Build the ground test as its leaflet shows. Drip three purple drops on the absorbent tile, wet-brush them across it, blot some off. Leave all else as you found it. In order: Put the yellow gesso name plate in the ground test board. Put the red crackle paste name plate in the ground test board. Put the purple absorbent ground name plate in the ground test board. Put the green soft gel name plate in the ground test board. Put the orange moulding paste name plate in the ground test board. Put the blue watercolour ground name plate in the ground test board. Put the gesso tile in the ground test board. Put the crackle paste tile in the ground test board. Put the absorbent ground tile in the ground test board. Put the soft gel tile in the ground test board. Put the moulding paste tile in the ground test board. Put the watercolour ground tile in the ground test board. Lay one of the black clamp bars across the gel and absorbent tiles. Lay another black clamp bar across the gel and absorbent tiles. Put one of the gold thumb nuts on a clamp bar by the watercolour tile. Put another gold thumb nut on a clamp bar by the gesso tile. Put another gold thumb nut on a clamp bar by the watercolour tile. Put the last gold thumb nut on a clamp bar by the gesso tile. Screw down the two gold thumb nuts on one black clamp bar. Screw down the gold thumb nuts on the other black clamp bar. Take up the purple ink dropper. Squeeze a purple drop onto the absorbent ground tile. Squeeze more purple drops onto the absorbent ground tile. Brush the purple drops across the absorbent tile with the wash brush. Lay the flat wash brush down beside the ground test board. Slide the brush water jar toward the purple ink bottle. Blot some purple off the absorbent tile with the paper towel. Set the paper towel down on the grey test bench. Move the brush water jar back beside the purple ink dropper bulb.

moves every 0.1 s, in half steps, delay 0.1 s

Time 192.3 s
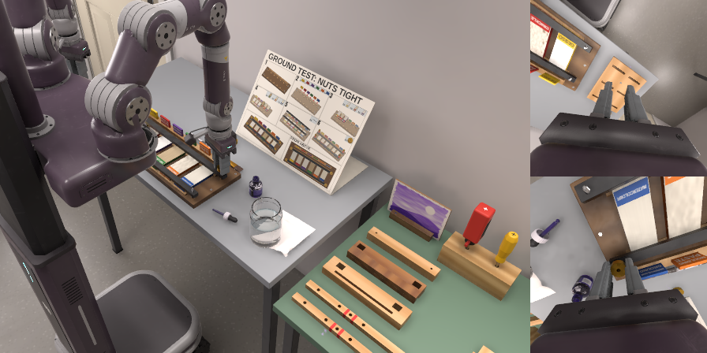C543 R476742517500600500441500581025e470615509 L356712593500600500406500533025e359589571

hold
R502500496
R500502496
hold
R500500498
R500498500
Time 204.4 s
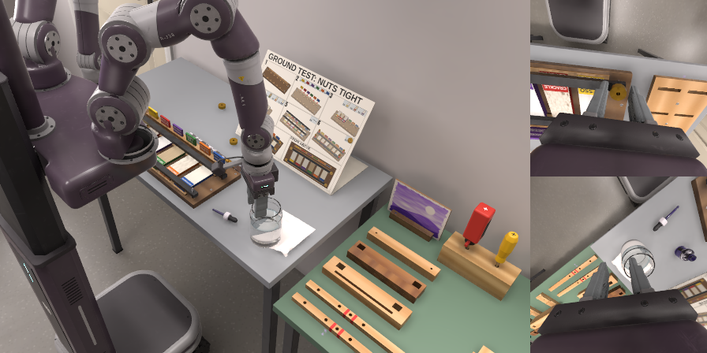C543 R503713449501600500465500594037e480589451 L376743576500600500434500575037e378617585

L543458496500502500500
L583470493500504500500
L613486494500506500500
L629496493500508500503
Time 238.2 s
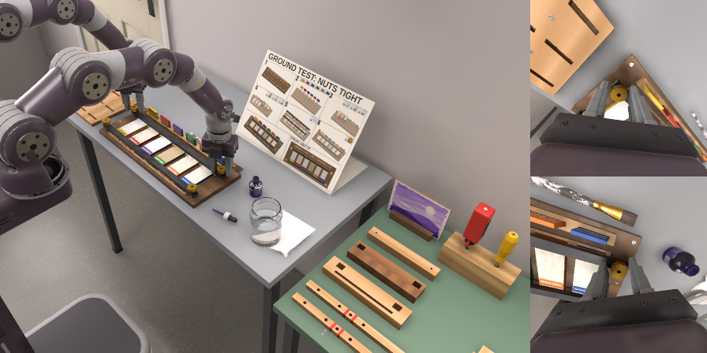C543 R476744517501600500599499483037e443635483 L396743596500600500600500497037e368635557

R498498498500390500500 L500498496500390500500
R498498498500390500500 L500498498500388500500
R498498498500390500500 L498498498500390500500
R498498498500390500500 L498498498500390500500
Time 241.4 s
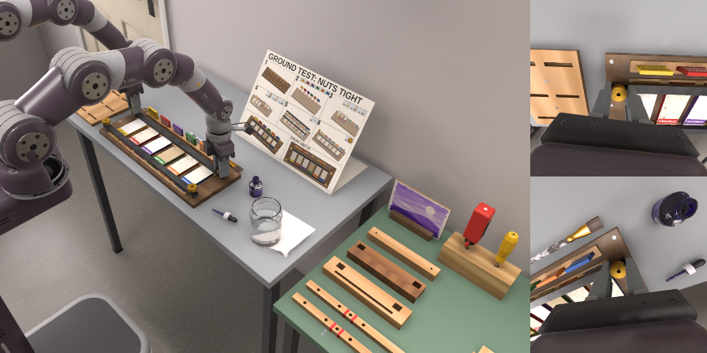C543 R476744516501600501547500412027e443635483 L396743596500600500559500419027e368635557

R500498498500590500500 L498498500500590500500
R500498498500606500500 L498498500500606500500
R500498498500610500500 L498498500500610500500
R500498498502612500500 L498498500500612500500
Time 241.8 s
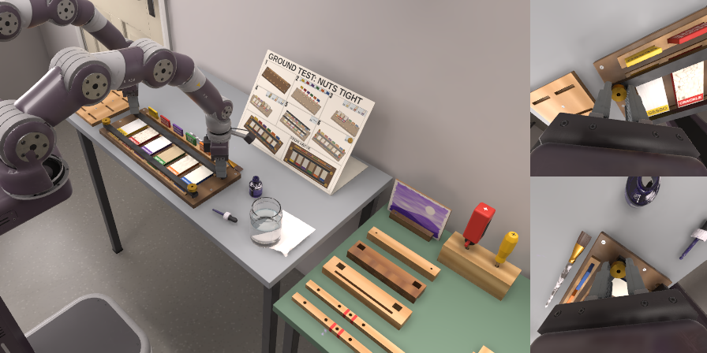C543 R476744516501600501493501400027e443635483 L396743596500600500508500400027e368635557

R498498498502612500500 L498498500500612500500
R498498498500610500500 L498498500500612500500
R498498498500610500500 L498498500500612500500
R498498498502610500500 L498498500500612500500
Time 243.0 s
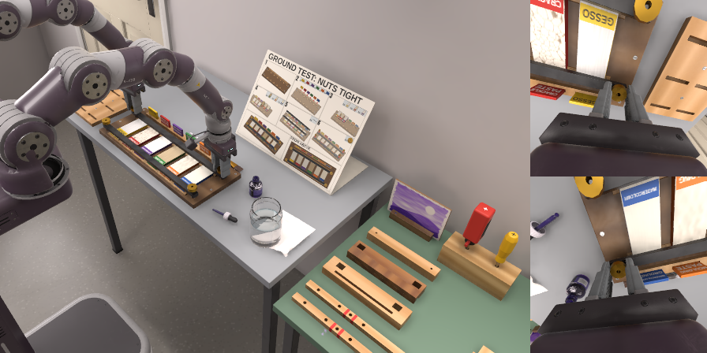C543 R476744516501600501442500582027e443635483 L396743596500600500430500571027e368635557

R500498498502610500500 L498496500502612500500
R500498498502610500500 L498496500502612500500
R500496498502610500500 L498496500500612500500
R500496498502610500500 L498496500500610500500
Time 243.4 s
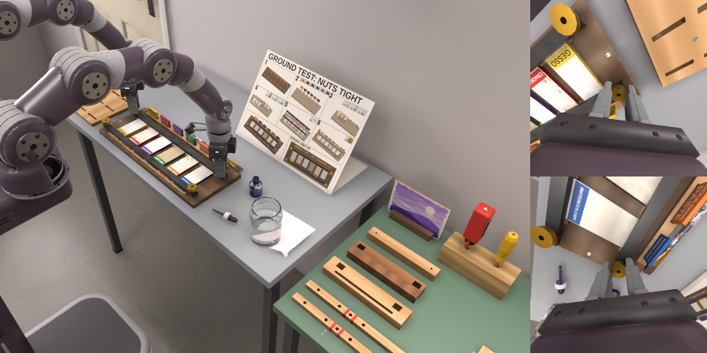C543 R476744516501600500520500598027e443635483 L396743596500600500505500600027e368635556

R498496498502610500500 L498496500500610500500
R498496498502612500500 L498496500500612500500
R500496498502610500500 L498496500500612500500
R500496498502610500500 L498496500500612500500
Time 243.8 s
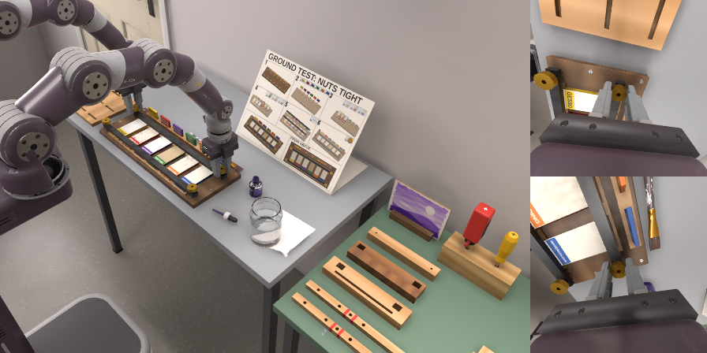C543 R476744516501600500585499553027e443635483 L396743596500600500576500565027e368635557

R500496498500610500500 L498496500500610500500
R500496498500610500500 L498496500500610500500
R500496498500604500500 L498496500500604498500
R500496498500566500500 L498496500502566498500
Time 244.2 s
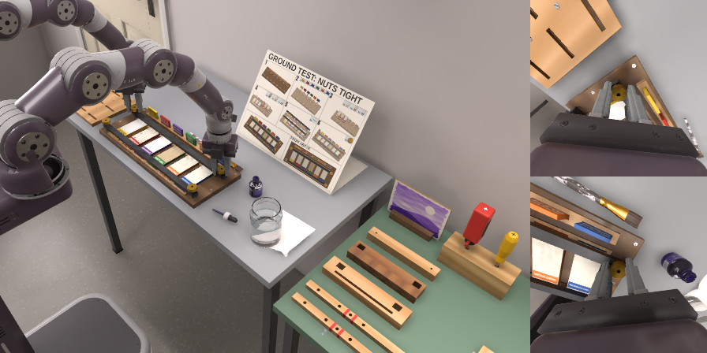C543 R476744516500600501594500465026e443635483 L396743596500600500598500480027e368636556

L498496500502524500500
L498496500500504500500
R500496498500500498500
hold
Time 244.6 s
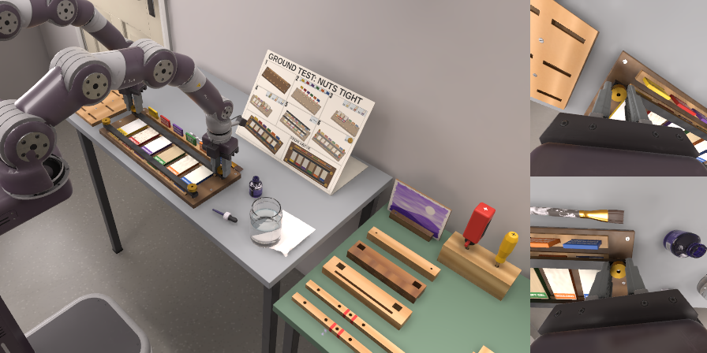C543 R476744516500600500585500448026e443635483 L396743596500600500592500461027e368635556

hold
R500498498500494500511 L498496500502494500511
R500498498500480500500 L498498500502482500500
R498498498500446498500 L498498500500446500500
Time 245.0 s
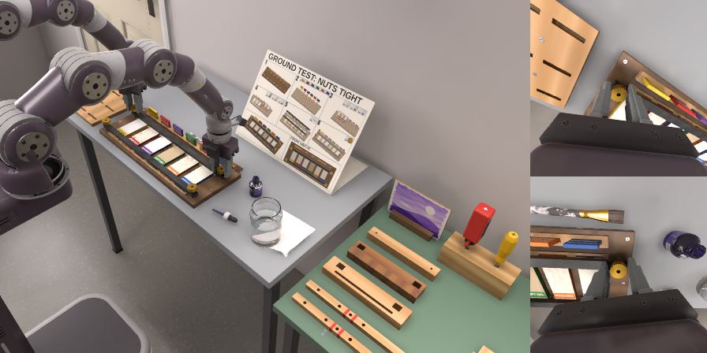C543 R476744516500600500587500450037e443635483 L396743596500600501593500464038e368635556

R498498500500410498500 L498498498500410500500
R498498500500392500500 L498498498500392500500
R498498498500390500500 L500498498500390500500
R500498498500390500500 L500498498500390500500
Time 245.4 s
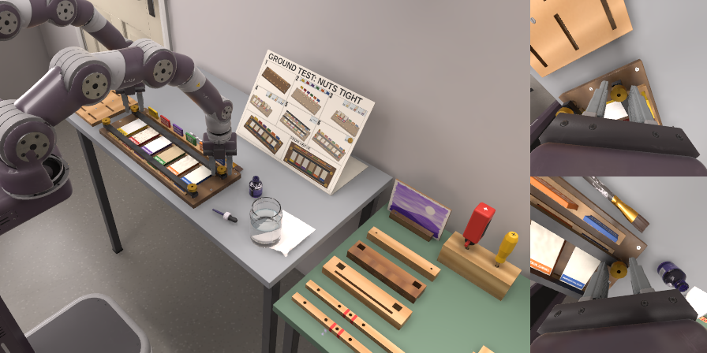C543 R476744517501600501599499513037e443635483 L396744596500600500596500528038e367636557

R500498498500390500500 L498498498500390500500
R498498498500390500500 L498498498500390500500
R498498498500390498500 L498498498500390500500
R498498498500390498500 L498498498500390500500
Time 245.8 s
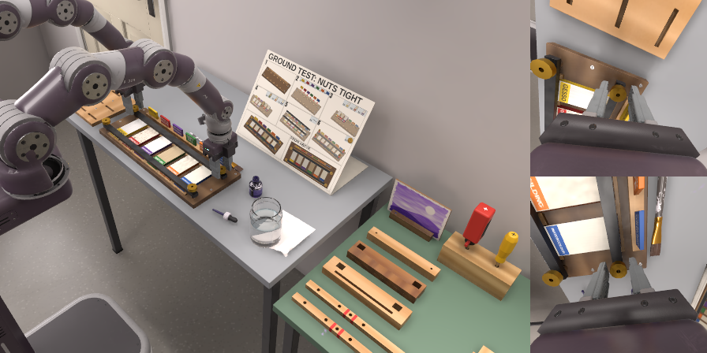C543 R476745516501600501559499581037e443635483 L396744596500600500546500589038e367636557

R498498498498390500500 L498498498500390500500
R498498498498390500500 L500496498500390500500
R498498498500390500500 L500496498500390500500
R500498498500390500500 L498498498500390500500
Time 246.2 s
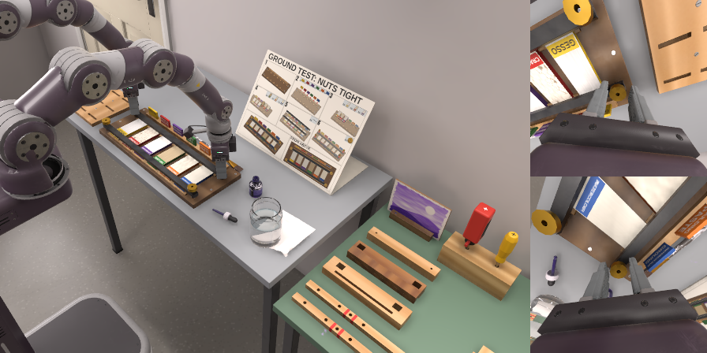C543 R476745516501600501481500598037e443635483 L396743596501600501467500594038e367636556

R500498498500390500500 L498498498500390500500
R498498498500390500500 L498498498500390500500
R498498498500390498500 L498498498500390500500
R498498498498390498500 L498498498500390500500
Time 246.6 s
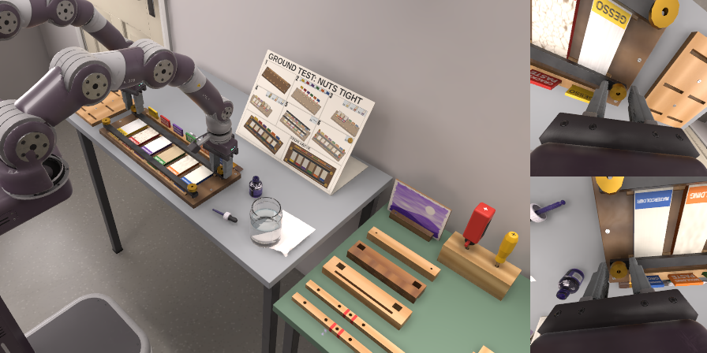C543 R476745516501600501410500545037e443635482 L396743596500600501405500531038e367636556

R498498500498390498500 L498498498500390500500
R498498500500390500500 L500498498500390500500
R500498498500390500500 L500498498500390498500
R500498498500390500500 L500498498500390498500
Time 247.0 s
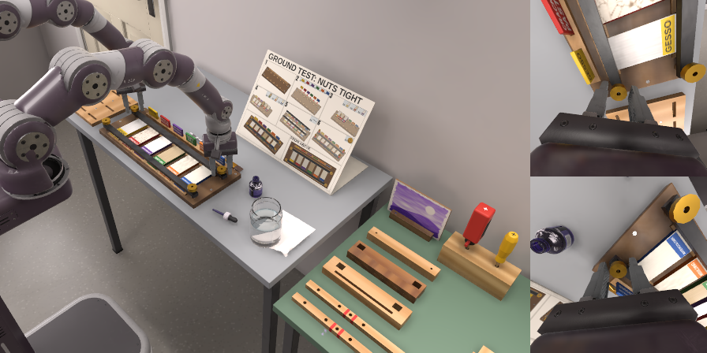C543 R476745517501600501403501475037e443635483 L396744596500600500408500461038e367636556

R498498498500390498500 L498498498500390500500
R498498498500390498500 L498498498500390500500
R498498498500390498500 L498496498502390500500
R500498498500392500500 L498496498502390500500
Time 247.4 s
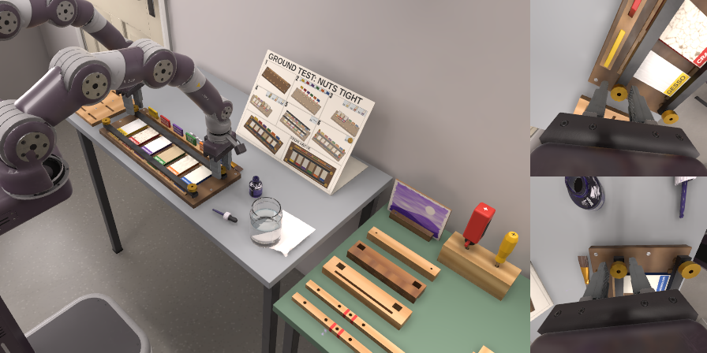C543 R476745516501600501452501412037e443635483 L396744596500600500465500406038e367636556

R500498498498392500500 L500498498500392500500
R498498498500390498500 L500498498500390500500
R498498500500396498500 L498498500500398500500
R498496498500434500500 L498498498500436500500
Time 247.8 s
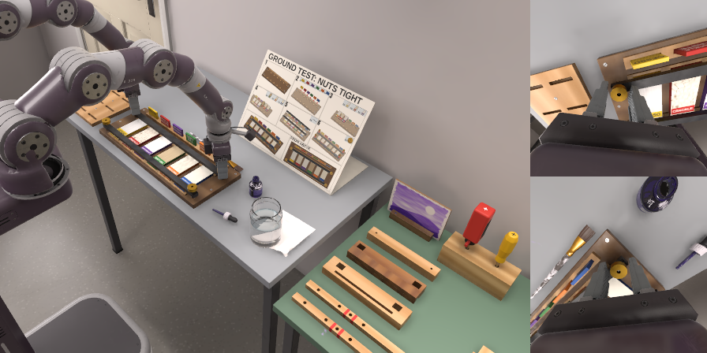C543 R476745516501600501530501405037e443635483 L396743596500600500544500410038e367636556

L498498498500476500500
R500498498
hold
R498498498500502500463 L500498498502502500463
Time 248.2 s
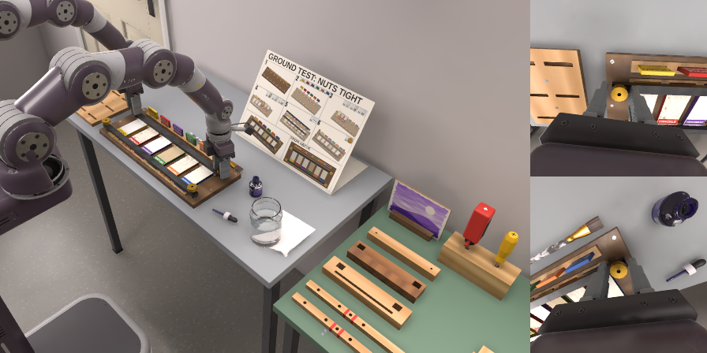C543 R476745516501600501548500412037e443635483 L396744596500600500560500420038e367636556

R498498498500506500500 L500498498502506500500
R498498498500518500500 L498498500500518500500
R498498498500552500500 L498498500500554500500
R498498498500588500500 L498498500500590500500
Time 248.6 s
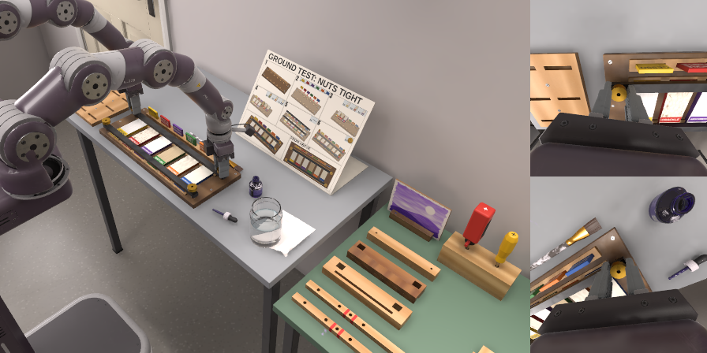C543 R476745516501600501538500407027e443635483 L396744596500600500552500414027e367636556

R498498498500606500500 L498498500500608500500
R498498498502610500500 L498498500500610500500
R498498498502610500500 L498498500500610500500
R498498498502612500500 L498498500500612500500
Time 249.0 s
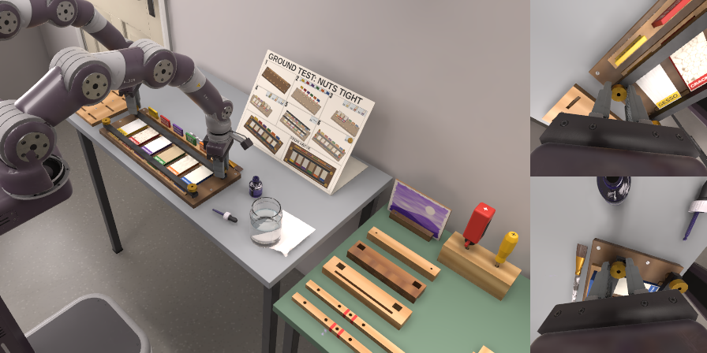C543 R476745516501600501463501407027e443635483 L396744596500600501477500403027e367636556

R498498498500610500500 L498498500500612500500
R498498500500610500500 L498498500500610500500
R498498500502610500500 L498496500500610500500
R498498500502610500500 L498496500500612500500
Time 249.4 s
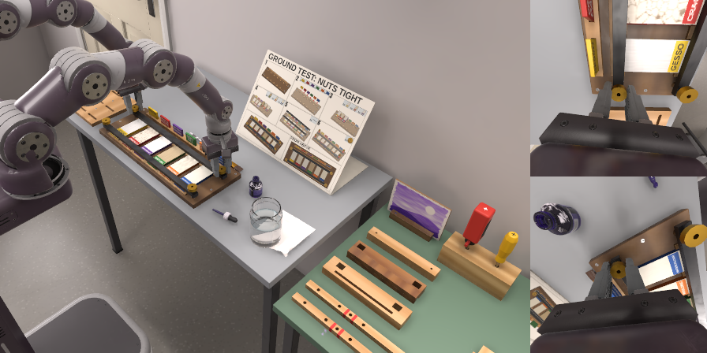C543 R476745516501600500407501464027e443635483 L396744596500600501413500450027e367636556

R498498500502610500500 L498496500500612500500
R498498500502610500500 L498496500500610500500
R500498500502610500500 L498496500500610500500
R500498500502610502500 L498496500500610500500
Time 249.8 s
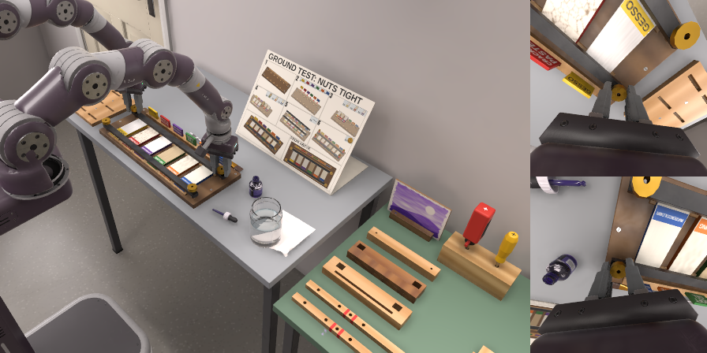C543 R476745516501600500410501543027e443635483 L396744596500600501404500529027e367636556

R500498500502610502500 L498496500500610500500
R500496498502610500500 L498496500500610500500
R500496498502610500500 L498496500500610500500
R500496498502610500500 L498496500500610502500
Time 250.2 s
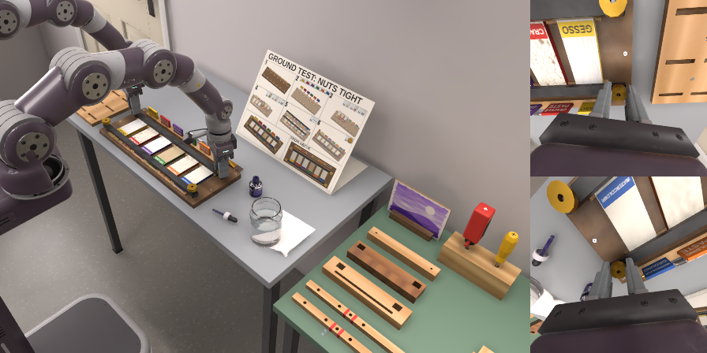C543 R476745516501600500469500595027e443635483 L396744596501600501456500590027e367636556

R500496500502610500500 L498496500500610502500
R500496498502610500500 L498496500500610500500
R500496498502610500500 L498496500500610500500
R500496498502610500500 L498496500500610500500
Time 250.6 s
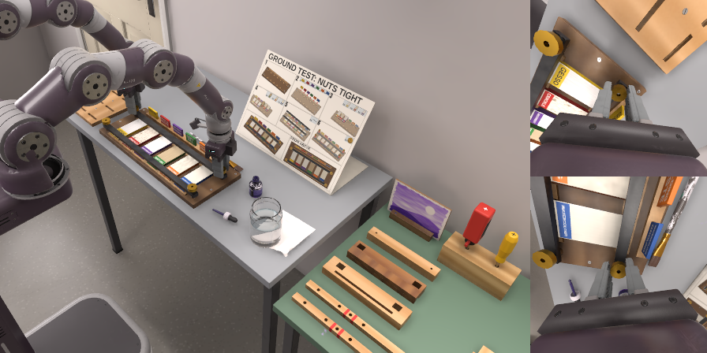C543 R476745516500600500548500588027e443635483 L396744596500600500535500594027e367636556

R500496498502610498500 L498496500500610500500
R500496498502612498500 L498496500500610500500
R500496498502610500500 L498496500500610500500
R500496498500610500500 L498496500500612500500
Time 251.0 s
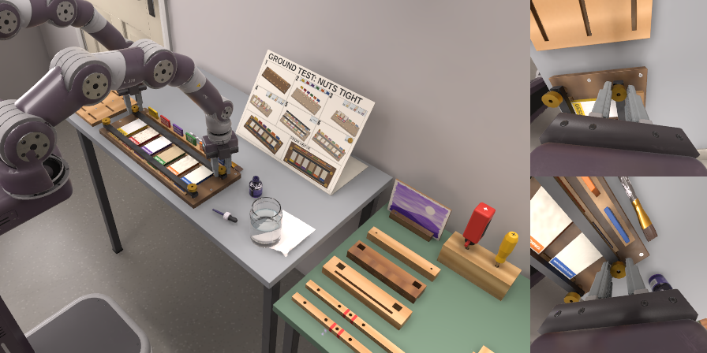C543 R476745517500600501597499525027e443635483 L396744596500600500592500539027e367636556

R500496498500610500500 L498496500500610500500
R498496498500604500500 L498496500500602500500
R498496498500566500500 L498496500500566500500
hold
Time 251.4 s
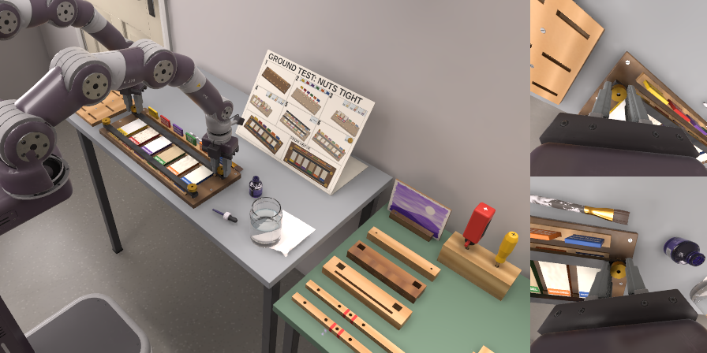C543 R476745516501600501587500452027e443635483 L396744596500600500594500465027e367636556

hold
R498496498500500500500
hold
R498496498500500500510 L498496500502498498510
R498498498500494500500 L498496500502494498500
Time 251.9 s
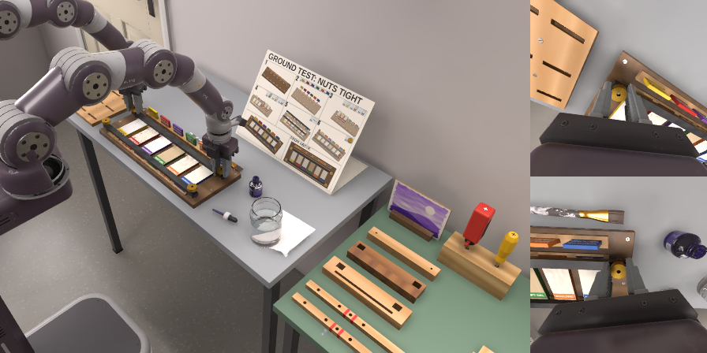C543 R476745516501600500585500448029e443635483 L396744596500600500592500461027e367636556

R498498498500482500500 L498498498500482500500
R498500498500446500500 L498500496498446500500
R500498498500410500500 L498500498500410500500
R500498498500394498500 L498498498500392500500
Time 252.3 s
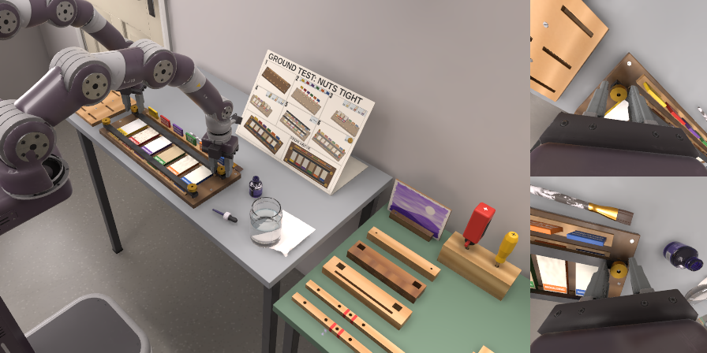C543 R476745516501600500596500473037e443635483 L396744596501600500599500487037e367636556

R498498498500390498500 L498498498500390500500
R498498498500390500500 L498498498500390500500
R498498498500390500500 L498498498500390500500
R498498498500390500500 L500498498500390500500
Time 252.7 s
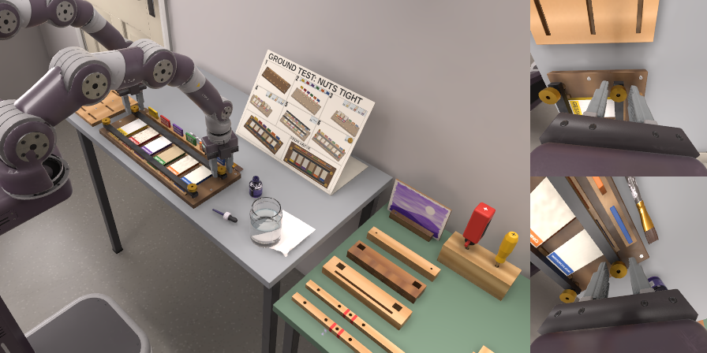C543 R476745516501600501586499551037e443635483 L396744596500600501577499563037e367636556

R498498498498390500500 L500498498500390500500
R498498498498390500500 L498498498500390500500
R498498498500390500500 L498498498500390500500
R500498498500390500500 L498498498500390500500
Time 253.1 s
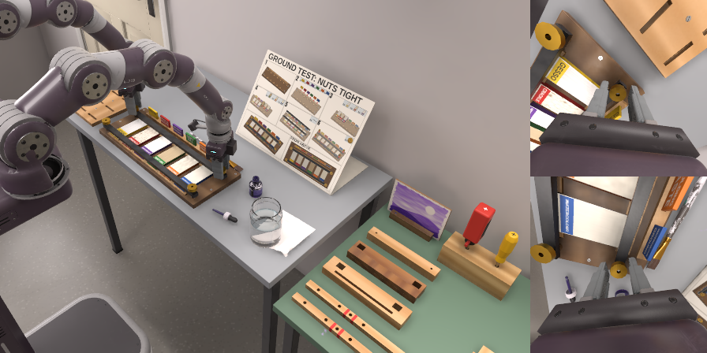C543 R476745516501600500521499598037e443635483 L396744596500600501507499600037e367636556

R500498498500390500500 L498498496500390500500
R498498500500390500500 L498496498500390500500
R498498498500390498500 L500496498500390500500
R498498498500390498500 L500498498500390500500
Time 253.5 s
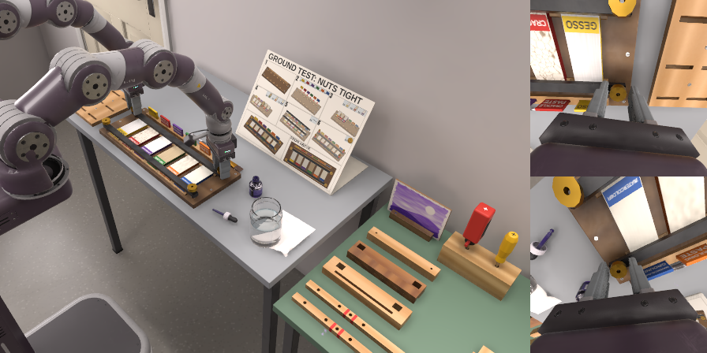C543 R476745517501600501443500582037e443635483 L396744596500600501432499573037e367636556

R498498498498390500500 L498498498500390498500
R498498498498390500500 L498498498500390498500
R500498498500390500500 L498498498500390500500
R500498498500390500500 L498498498500390500500
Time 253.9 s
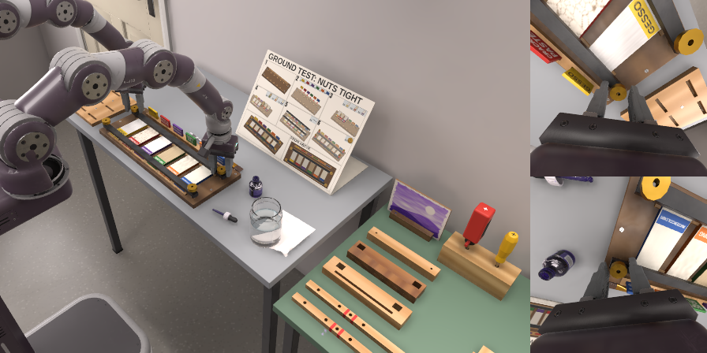C543 R476745516501600501401501515037e443635483 L396744596500600500400500501037e367636556

R500498498500390498500 L500498498500390500500
R498498498500390498500 L500498498500390500500
R498498498500390498500 L498498498500390500500
R498498500500390500500 L498496498502390500500
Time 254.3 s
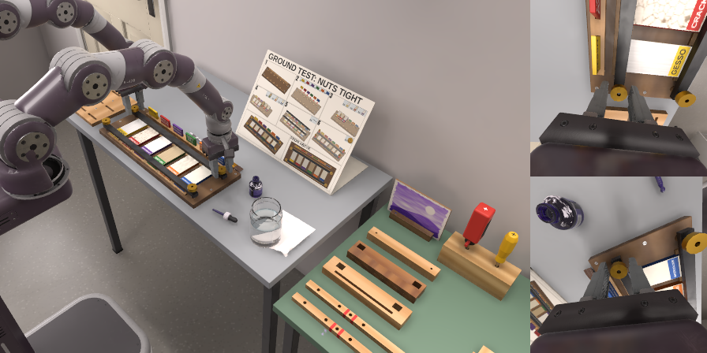C543 R476745516501600501421501439037e443635483 L396744596500600500431500428037e367636556

R498498500500390500500 L498496498502390500500
R498498498500390498500 L500498498500392498500
R498498498500390498500 L500498500500390498500
R498498498500390500500 L498498500500390500500
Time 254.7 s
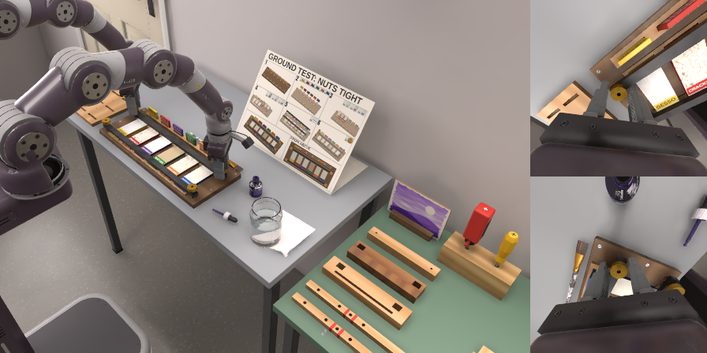C543 R476745516501600501491501400037e443635483 L396744596500600500505500400037e367636556

R500498498500398500500 L498498498500398500500
R500498498500436498500 L498498498500434500500
R500498498500476498500
R498496498500496500500
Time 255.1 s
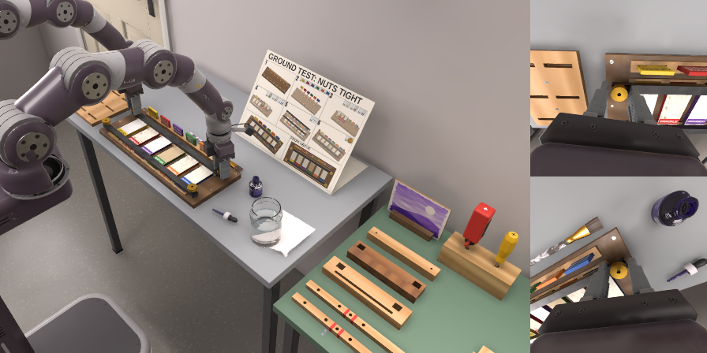C543 R476745517501600501548500412037e443635483 L396744596500600500560500420037e367636556

hold
R498498498500502500463 L500498498500502500463
R498500498500506500500 L500498498500506500500
R498498498500518500500 L498498500502518500500
